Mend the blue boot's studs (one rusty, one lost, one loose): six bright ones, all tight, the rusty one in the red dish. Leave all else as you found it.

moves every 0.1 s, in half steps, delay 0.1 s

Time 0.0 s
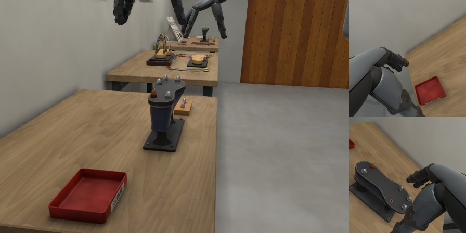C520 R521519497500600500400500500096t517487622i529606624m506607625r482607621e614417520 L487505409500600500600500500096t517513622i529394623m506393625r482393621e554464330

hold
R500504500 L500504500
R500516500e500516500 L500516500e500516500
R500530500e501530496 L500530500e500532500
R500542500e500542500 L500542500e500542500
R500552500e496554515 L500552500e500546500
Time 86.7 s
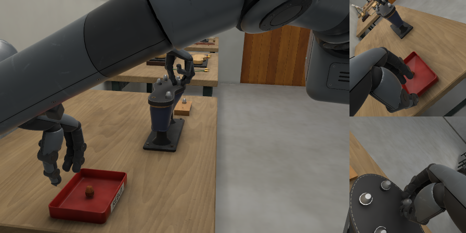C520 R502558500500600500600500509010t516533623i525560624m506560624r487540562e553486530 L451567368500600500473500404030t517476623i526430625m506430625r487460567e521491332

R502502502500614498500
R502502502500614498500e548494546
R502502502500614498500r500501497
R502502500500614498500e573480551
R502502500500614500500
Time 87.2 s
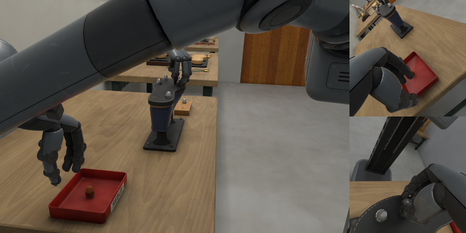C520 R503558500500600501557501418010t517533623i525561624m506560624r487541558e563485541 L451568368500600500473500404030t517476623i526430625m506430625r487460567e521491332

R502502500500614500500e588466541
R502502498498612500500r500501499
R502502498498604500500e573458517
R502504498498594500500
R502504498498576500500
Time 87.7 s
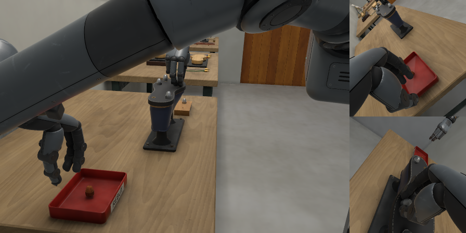C520 R503558500500600501460501408010t516533623i525560624m506560624r487542557e584475550 L451567368500600500473500404030t517476623i526430625m506430625r487460567e521491332

R502502498498550500500e519462490
R502504498498530500500
R500504498500524500500
R502504498500522498500
R502504498500522500500e493462477
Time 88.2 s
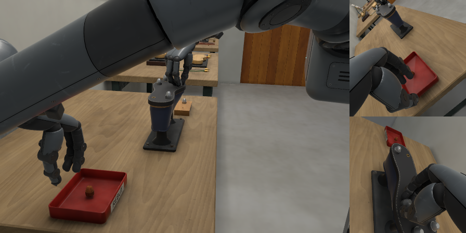C520 R504558500500600500428500431010t516533623i525560624m506560624r487542556e590466548 L451567368500600500473500404030t517476623i526430625m506430625r487460567e521491332

R500504498500524500500
R500504498500524500500e486454466
R500504498500522500500
R501504496498520498500t505516495m500492497r500501500
R502504498498532498500
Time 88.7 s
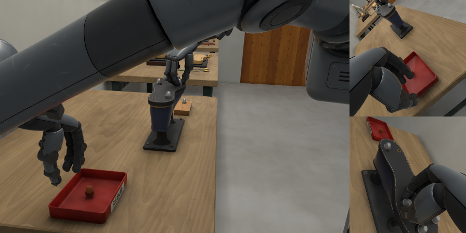C520 R504558500500600501415500447010t515533623i525559624m506560624r487542556e588456541 L451568368500600500473500404030t517476623i526430625m506430625r487460567e521491332

R502504498500552500500
R502504498500568502500e524584547
R502504498500580502500e502568530
R500504498500596500500
R498504498498608500500
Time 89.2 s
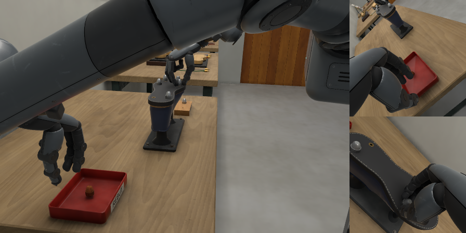C520 R503558499500600500400500503010t517533623i525560624m506560625r486543556e593472552 L451567368500600500473500404030t517476623i526430625m506430625r487460567e521491332

R498502498498614500500e411496465
R498502498500614498500
R498502498502614498500e400494442
R498502498502614498500
R498502498502614498500e419500438
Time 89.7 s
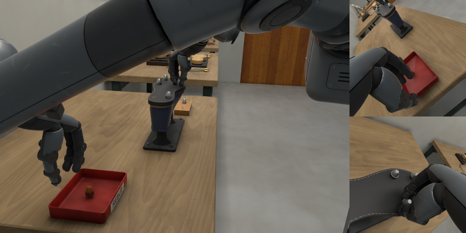C520 R503558500500600499454500589010t518533623i525560624m506559624r486543556e571473542 L451567368500600500473500404030t517476623i526430625m506430625r487460567e521491332

R498502498502596498500t502510497i500496499m500495498
R500498498502552498500t500502500i500499500m500499500e470498470
R500496498t500499500i500501500m500501500
R500498498500502500500t500498500i500501500m500501500
Rt500498500i500502500m500501500
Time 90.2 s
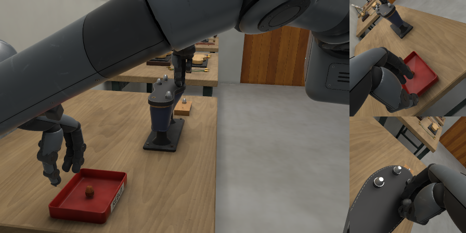C520 R502558500500600500507500600013t517532623i525562624m506561625r486543556e559473532 L451568368500600500473500404030t517476623i526430625m506430625r487460567e521491332

R500498500t500497500i500502500m500502500
Rt500496500i500505500m500506499r500499503
Rt500496500i501506500m500507499r500498506
Rt500497500i500503500r500497507
R500500500500482500500i500501500m500502500r500498506
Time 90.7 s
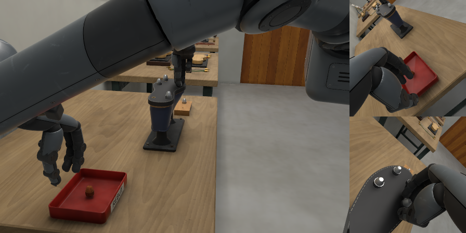C520 R502557499500600500507500600024t517527623i525568625m506568624r487541560e559473532 L451568368500600500473500404030t517476623i526430625m506430625r487460567e521491332

R500498500500440502500r500499504
R502498500500404502500m500499500r500500503e558486547
R506498499500388502500
R506498499498386502500e590500559
R504500499498386502500
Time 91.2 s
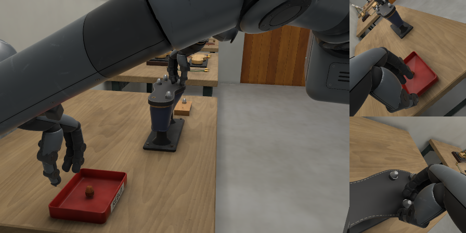C520 R503557499500600500439500579025t517526623i525568625m506568624r487540566e570471541 L451568368500600500473500404030t517476623i526430625m506430625r487460567e521491332

R504500499500386502500e599510548
R504502501500386500500
R502500502498394502500
R502498502498412502500e543490507
R500500502498428500500
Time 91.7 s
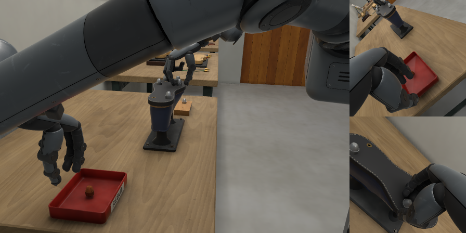C520 R504558499501600500401501490025t517526623i525568625m506568624r487540566e593473552 L451567368500600500473500404030t517476623i526430625m506430625r487460567e521491332

R500500500498436500500e493454479
R498500500500444502500e483454474
R497496504500452502500e486482488
R500500502500456500500e493520507
R502500500500456500500e496542519
